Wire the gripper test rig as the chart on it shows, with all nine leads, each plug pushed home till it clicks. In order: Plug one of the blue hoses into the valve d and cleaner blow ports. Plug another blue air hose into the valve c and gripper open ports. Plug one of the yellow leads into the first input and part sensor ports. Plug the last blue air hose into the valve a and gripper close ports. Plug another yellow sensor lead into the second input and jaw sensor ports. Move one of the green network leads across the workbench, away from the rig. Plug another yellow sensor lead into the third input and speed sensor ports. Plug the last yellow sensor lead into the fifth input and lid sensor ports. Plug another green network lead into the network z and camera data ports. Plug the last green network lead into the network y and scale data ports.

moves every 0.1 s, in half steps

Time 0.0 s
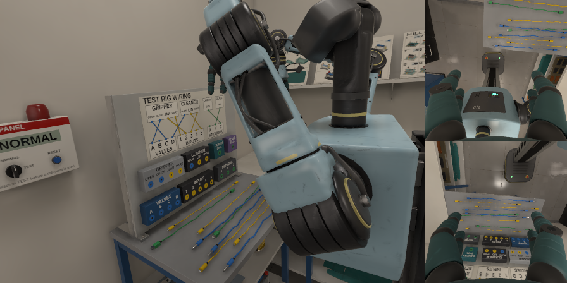C514 R562520478500600500447500415112t519434631i519566631m481566631r481434631e628495453 L512503417500600500553500585112t519566631i519434631m481434631r481566631e511486350

R501498496 L501500496
R501492496 L501494496e501496503
R501480496e499480502 L501480496e501482503
R501460496e500462500 L501460496e501464503
R501444496e498448499 L502444494e502450505
R501434496e496440499 L502434494e506446506
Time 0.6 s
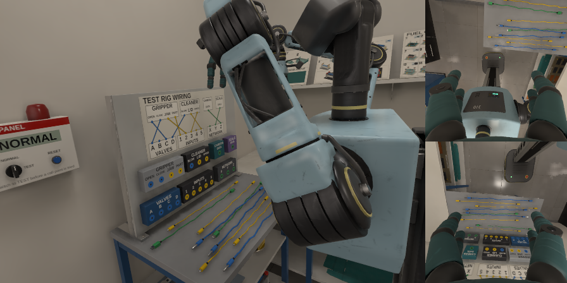C514 R562515478500600500447500415112t519434631i519566631m481566631r481434631e628490453 L512498417500600500553500585112t519566631i519434631m481434631r481566631e512481350

R499436496e497440501 L500436494e502444505
R499448496e501446503 L499448496e496442499
R499468496 L499468496e495460496
R501484496
L501496496
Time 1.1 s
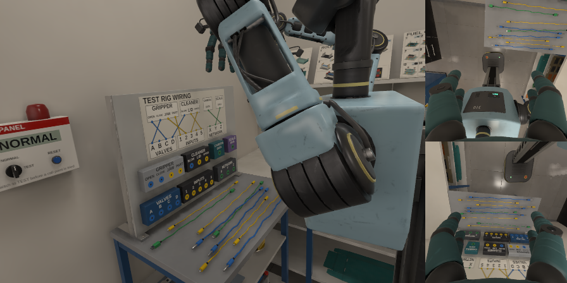C514 R562506477500600500447500415112t519434631i519566631m481566631r481434631e628481454 L512489416500600500553500585112t519566631i519434631m481434631r481566631e511471350

hold
hold
hold
hold
hold
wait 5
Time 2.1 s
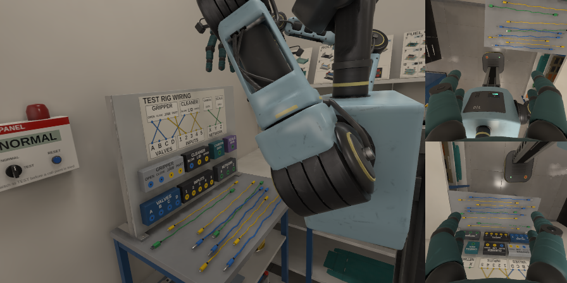C514 R562506478500600500447500415112t519434631i519566631m481566631r481434631e628481453 L512489417500600500553500585112t519566631i519434631m481434631r481566631e511471350

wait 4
L503502499502502494500
L507510505505506487500
L512520513509510475500
L518528521513516462500
L527532526517518446500
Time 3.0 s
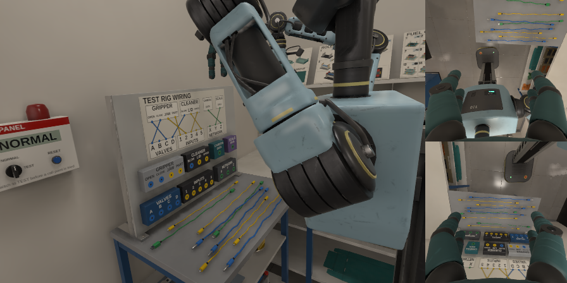C514 R562506478500600500447500415112t519434631i519566631m481566631r481434631e628481453 L514492420514599504557489581112t519566631i519434631m481434631r481566631e507473349

L536530530521520433500
L544522530526520418500
L550506528531516405500
L547484523534510391500
L533458516534502378500
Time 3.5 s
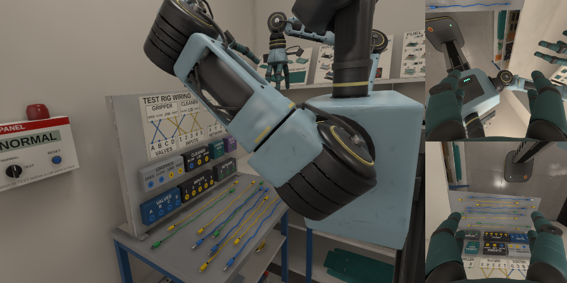C514 R562506478500600500447500415112t519434631i519566631m481566631r481434631e628481453 L524494426568572516545442568112t519566631i519434631m481434631r481566631e490483347

L507432509533492368500
L470412500530480358500
L424402493522468353500
L372406485510458349500
L321428478500450349500
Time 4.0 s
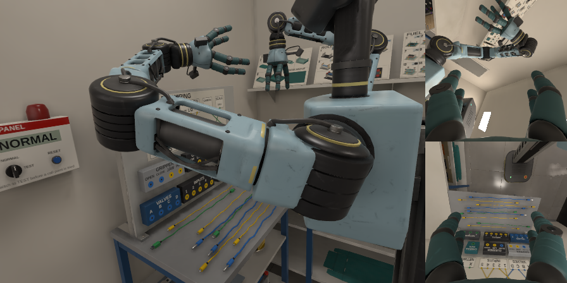C514 R562506478500600500447500415112t519434631i519566631m481566631r481434631e629481453 L514475427591483538463425555112t519566631i519434631m481434631r481566631e469508336

L283468473486446351500
L260522465470444354500
L260580461455444361500
L279640455440448369500
L319694448424454378500
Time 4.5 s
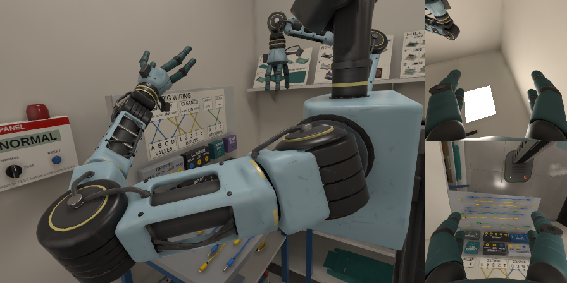C514 R562506477500600500447500415112t519434631i519566631m481566631r481434631e629481453 L467483421524438575406505535112t519566631i519434631m481434631r481566631e464540311

L372740443410464388500
L426782445394474397500
L468802453382480406500e560530388
L488802462377482417500e541520436
L497786461378480430500e523516472
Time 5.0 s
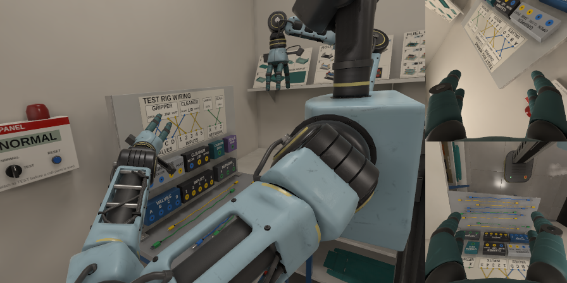C514 R562506477500600500447500415112t519434631i519566631m481566631r481434631e629481454 L452540412483504598433572485112t519566631i519434631m481434631r481566631e476553286

L499762447383478440500e509516499
L504734427388476446500e503518510
L512704405394474452500e501520515
L518676388400474459500e500520517
L523646379406474465500e500520517
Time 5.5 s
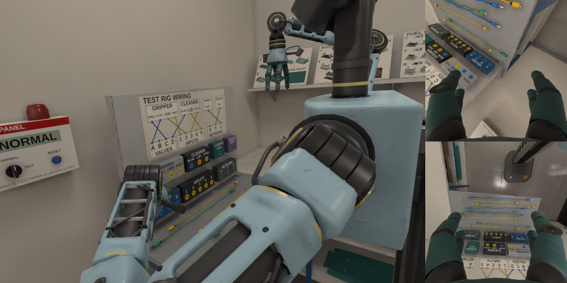C514 R562506477500600500447500415112t519434631i519566631m481566631r481434631e629481454 L454586396484574566465558426112t519566631i519434631m481434631r481566631e478557286

L526620378413474470500e500518517
L527594380420476474500e499516516
L524570388429478479500e499514516
L522552400436482484500e499514515
L521536414447484488500e499512515
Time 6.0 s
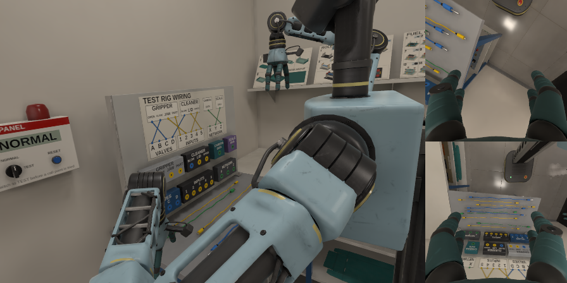C514 R562506477500600500447500415112t519434631i519566631m481566631r481434631e628481454 L458602374491597524484522404112t519566631i519434631m481434631r481566631e479559287

L518524430456488491500e500510513
L515514446467490493500e499508510
L508508465478494497500
L505504480488496498500
hold
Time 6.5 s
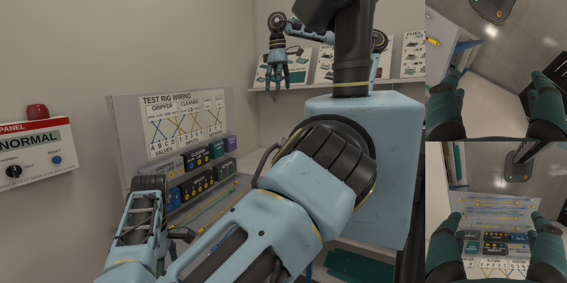C514 R562506477500600500447500415112t519434631i519566631m481566631r481434631e628481454 L461606363495600501491501400112t519566631i519434631m481434631r481566631e479561288

hold
hold
hold
hold
L503498499
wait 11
R501500498
R495506496497498503500
R485518495493494508500e501506509
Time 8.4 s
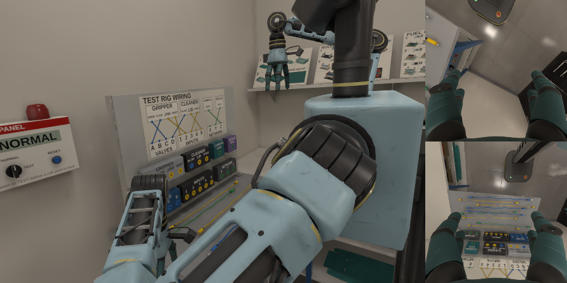C514 R562506477500600500447500415112t519434631i519566631m481566631r481434631e628481454 L461606363495600501491500400112t519566631i519434631m481434631r481566631e479561288

R469536491484490516500e503514516
R450552485476484527500e505522523
R432568476466480537500e506532532
R414578466458478549500e507542541
R401584457450478559500e509552548
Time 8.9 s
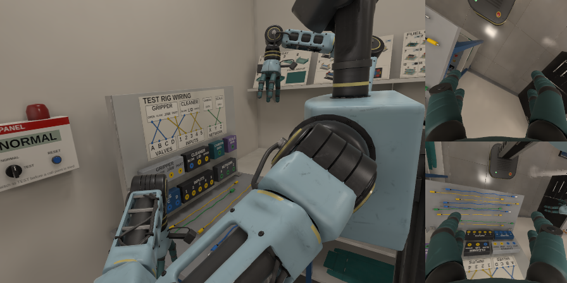C514 R551517474483597481459476412112t519434631i519566631m481566631r481434631e629485458 L461606363495600501491500400112t519566631i519434631m481434631r481566631e479561288

R387584448446478570500e509564554
R376580444446482581500e507578560
R370574442449486590500e505592563
R367568445457494599500e504606563
R367564451466506603500e495620562
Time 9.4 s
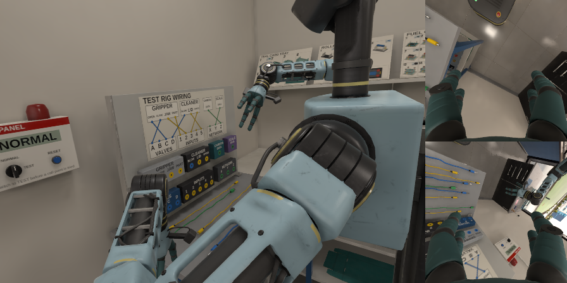C514 R525532462444564446496434425112t519434631i519566631m481566631r481434631e630500470 L461606363495600501491500400112t519566631i519434631m481434631r481566631e479560288

R369566456476520600500e490634558
R376574461486534588500e480640552
R385592464496548573500
R398616471504560548500
R413642482510570520500e448654520
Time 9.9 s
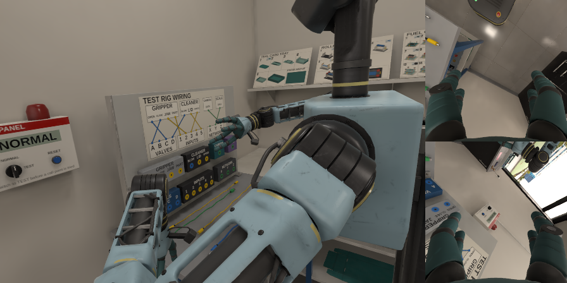C514 R500547455411515458522432430112t519434631i519566631m481566631r481434631e625528480 L461606363495600501491500400112t519566631i519434631m481434631r481566631e479561288

R432664502512576489500e442646507
R453678524508576458500e442632497
R481684542502574433500e439608492
R509678552494568415500e438584491
R537662551488560407500e441564492
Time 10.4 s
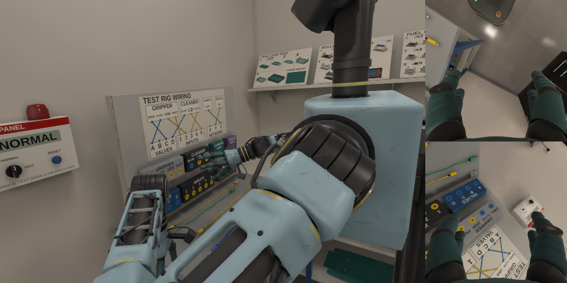C514 R490581462407537506470437429112t519434631i519566631m481566631r481434631e614553480 L461606363495600501491500400112t519566631i519434631m481434631r481566631e479561288

R561640538481550402500e443548495
R579614521477540401500e444536497
R590588504476530405500e446528498
R595560489477520409500e448522499
R592538479476512417500
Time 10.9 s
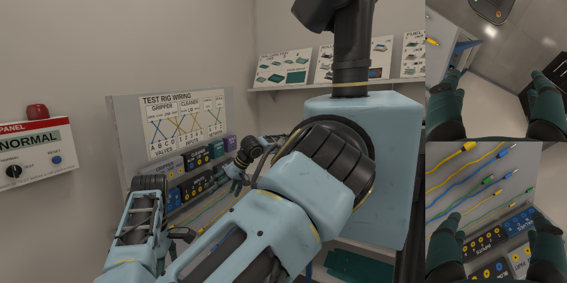C514 R503603468447582519423462449112t519434631i519566631m481566631r481434631e604560480 L461606363495600501491500400112t519566631i519434631m481434631r481566631e479561288

R586518473477506426500
R576504471479502438500
R564496476484498450500
R549492481488496462500
R534492487490496473500
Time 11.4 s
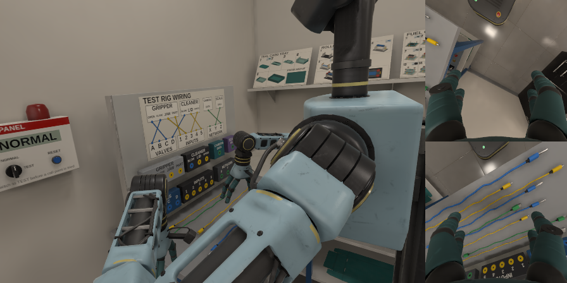C514 R520607463490599507411495455112t519434631i519566631m481566631r481434631e598561480 L461606363495600501491500400112t519566631i519434631m481434631r481566631e479561288

R522494493495498483500
hold
hold
hold
hold
hold
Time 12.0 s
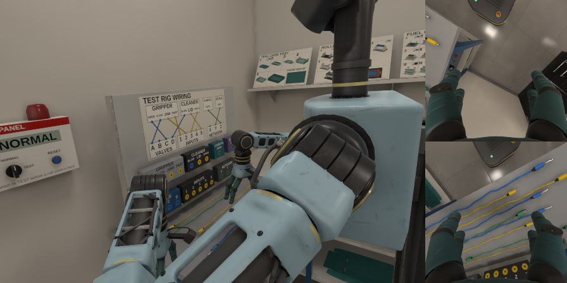C514 R522606462498600505411500454112t519434631i519566631m481566631r481434631e597561480 L461606363495600501491500400112t519566631i519434631m481434631r481566631e479561288

hold
R503498497
hold
hold
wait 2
B504497499
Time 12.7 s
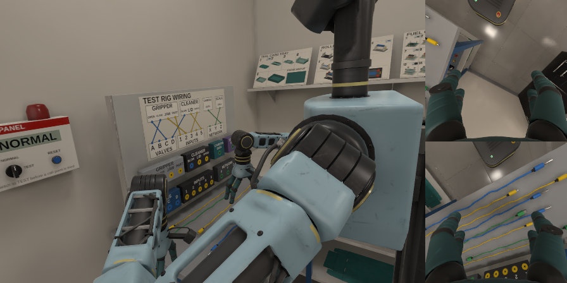C514 R522606461498600505411500454112t519434631i519566631m481566631r481434631e597561480 L461606363495600501491500400112t519566631i519434631m481434631r481566631e479561288

B512490496
B522480493
B532471490
B540464488
B545460486
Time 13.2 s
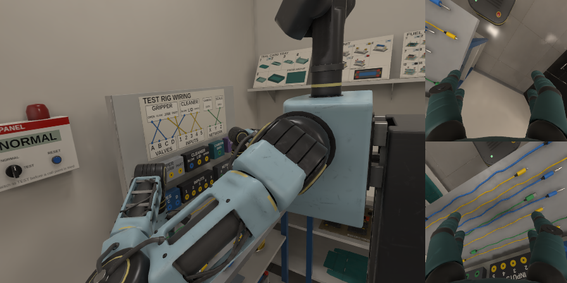C514 R520606482498600505410500457112t519434631i519566631m481566631r481434631e596561496 L456606386495600501488500401112t519566631i519434631m481434631r481566631e472561308

B547457486
B547457486
B544460486
B538466488
B530473490
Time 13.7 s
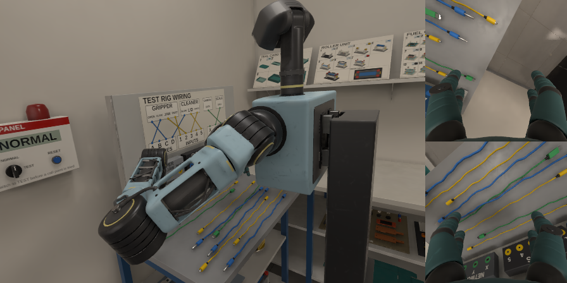C514 R518606515498600504408500461112t519434631i519566631m481566631r481434631e594561525 L450606422495600501483500401112t519566631i519434631m481434631r481566631e461561342

B521481494
B511491497
hold
hold
hold
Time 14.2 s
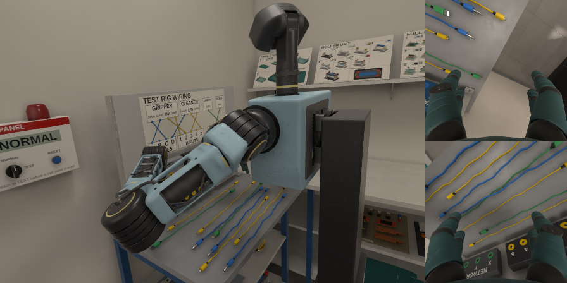C514 R518606519498600505408500462112t519434631i519566631m481566631r481434631e594561532 L449606427495600501482500402112t519566631i519434631m481434631r481566631e459560351

hold
hold
hold
hold
L504498495
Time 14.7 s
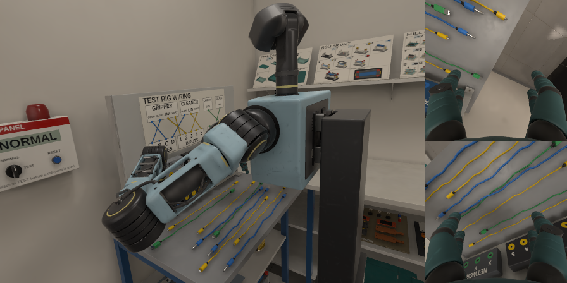C514 R518606520498600505408500462112t519434631i519566631m481566631r481434631e594561532 L448606428495600501482500402112t519566631i519434631m481434631r481566631e459561351

hold
hold
hold
R516506510500508500500t500503500i500496500m500496500r500503500 L511504504500492500500t500497500i500504500m500504500r500496500
R531514519500518500500t500512500i500488500m500488500r500512500 L525510507500484500500t500488500i500512500m500512500r500488500
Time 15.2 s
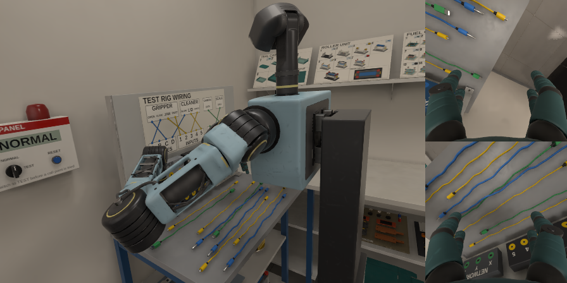C514 R519606520498600505407500464112t519436631i519564631m481564631r481436631e594561532 L449606428495600501484500401112t519564631i519436631m481436631r481564631e459561351

R554524534498530499500t500512500i500488500m500488500 L543518511501472498500t500488500i500512500m500512500r500488500
R569532545497540501500t500511500i500489500m500489500r500511500 L554524515501464498500t500489500i500511500m500511500r500489500
R581536554497546501500t500511500i500489500m500489500r500511500 L561528519501456498500t500489500i500511500m500511500r500489500
R583538559497548501500t500511497i500489498m500489498r500511499 L565530520501454498500t500489496i500511498m500511498r500489498
R585538559498550499500t500511491i500489493m500489493r500511494 L562530522501452498500t500489491i500511493m500511493r500489493
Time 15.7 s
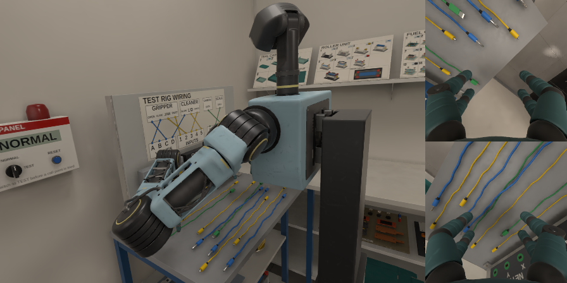C514 R532613530499600503400499491073t519456630i519546631m481546631r481454631e608554531 L460612431496600500511500401074t519544629i519454631m481454631r481546631e461566355

R585540561498550499500t500515484i500487487m500487487r500512488 L563532520501452498500t500484483i500513486m500513486r500488486
R583540559498550499500t500515484i500484483m500484483r500516483 L563530520503452499500t500485484i500516483m500516483r500484483
R585538561498550499500t500511488i500487486m500487486r500514485 L563532520503454499500t500489488i500513486m500513486r500487486
R585538559498550499500t500509492i500490489m500490489r500510488 L563530520503454499500t500491493i500510490m500510490r500490490
R585538561497550501500t500508496i500492494m500492494r500508493 L561532519501454498500t500492497i500508494m500508494r500492494
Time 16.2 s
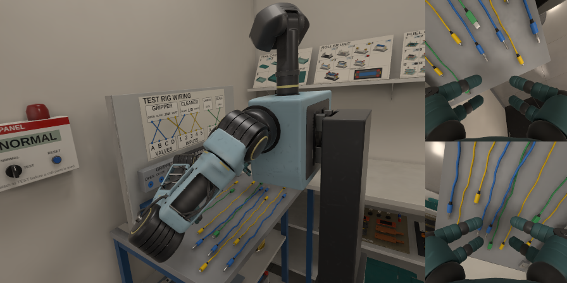C514 R547621541500600502403500522038t519474611i519528613m481528613r481472613e619540530 L471617435497600500539501408038t519526611i519472613m481472613r481528613e466575360

R585538561497550501500t500502498i500492496m500492496r500508496 L561530519501452498500t500497498i500508496m500508496r500492496
R581536560497548501500t500503499i500498498m500498498r500502498 L559532519501452498500t500497499i500502498m500502498r500498498
R570530550498540499500i500497499m500497499r500504499 L559530519503452499500i500503499m500503499r500496499
R555524538500530500500t500503499i500497498m500497498r500503498 L560532517503454497500t500498499i500503498m500503498r500497498
R533514522500518500500t500501500i500499500m500499500r500501500 L558530516501454496500t500499500i500501500m500501500r500499500
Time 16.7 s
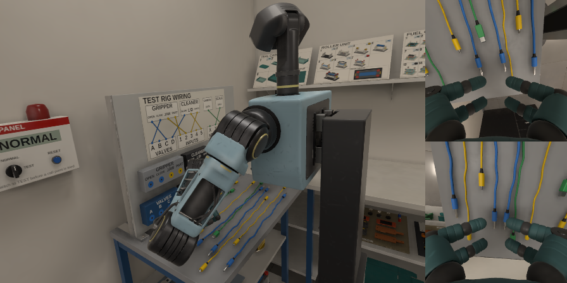C514 R563628554500600500415500552025t519480609i519521609m481521609r481479609e622531529 L484624440499600499570500428025t519520609i519479609m481479609r481520609e472582365

Rt500503499i500496498m500496498r500504498 L554530515501456498500i500501500m500501500r500499500
R506500502501504498500t500500501i500500501m500500501r500500501 L547524512501462498500
L537518509503472499500
Ri500501501m500501501r500499501 L524510504503482499500
hold
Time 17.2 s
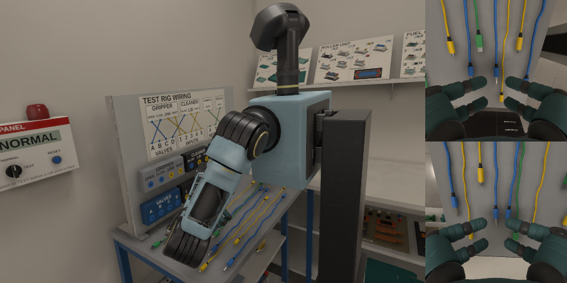C514 R564629555500600500416500554024t519480609i519520609m481520609r481480609e622531529 L492629443500600500584500445024t519520609i519480609m481480609r481520609e479588368

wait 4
L499500497
R499498496
hold
L499500496
R499498496
hold
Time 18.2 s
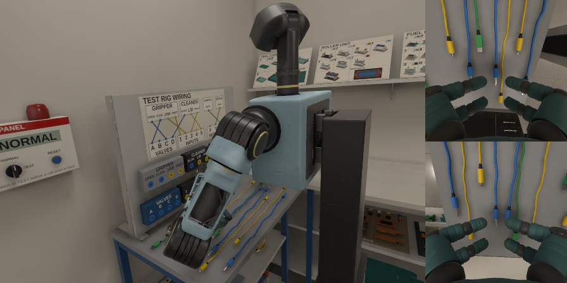C514 R564629554500600500416500554024t519480610i519520609m481520609r481480609e622531529 L492629443500600500584500446024t519520609i519480609m481480609r481520609e479588368

hold
hold
R500516494 L499516502
R499536491 L502536505
R496564486 L502564511
R495582483 L505582515
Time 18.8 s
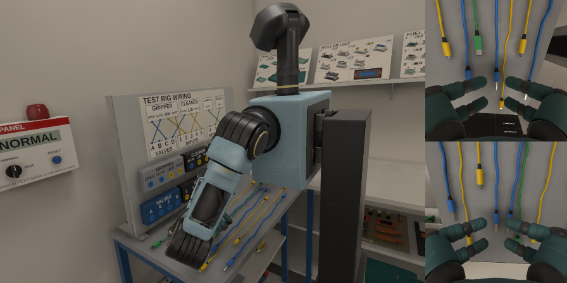C514 R563635553500600499416501554024t519480610i519520609m481520609r481480609e622535529 L492635444500600500584500446024t519520609i519480609m481480609r481520609e480588369

R495590483 L505590515
R496586486 L505588510
R498572489 L502574505
R498554493 L500558500
R499534496 L501534498
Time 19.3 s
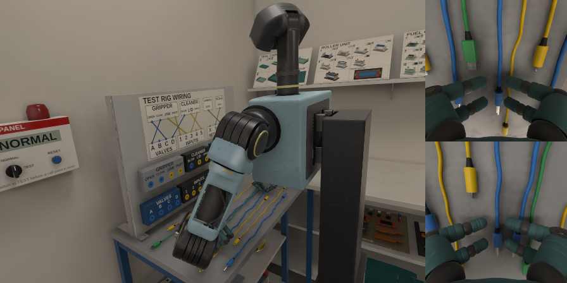C514 R563650551500600499416501554024t519480610i519520609m481520609r481480609e619549528 L492650446500600499584499446024t519520609i519480609m481480609r481520609e484590370

hold
L501506496
hold
hold
hold
R504498495 L496500501
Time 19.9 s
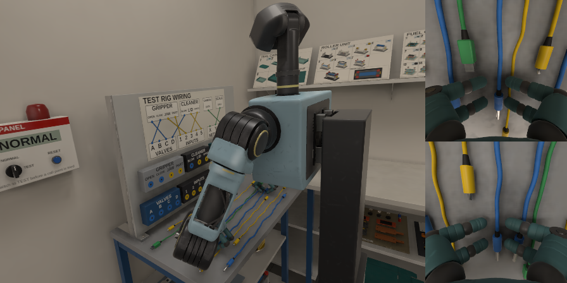C514 R563652551500600500416500554024t519480610i519520609m481520609r481480609e618550528 L492652446500600500584500446024t519520609i519480609m481480609r481520609e484591370

R507498492 L492500504
R510498491 L489498507
R510498491 L489498507
R509500493 L490500503
R504502495 L494504500
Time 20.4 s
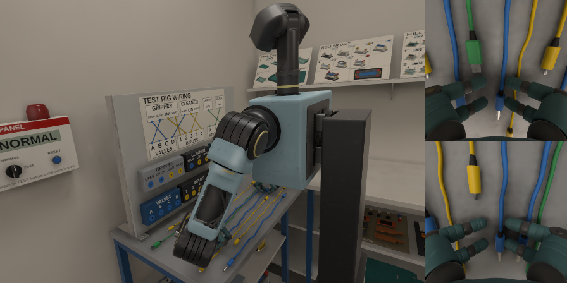C514 R564652550500600500416500554024t519480610i519520609m481520609r481480609e619549528 L491652447500600500584500446024t519520609i519480609m481480609r481520609e484591371

R501504496 L498506499
R501508496 L501508498
R501508496 L501510498
R501510498 L501510496
R501506498
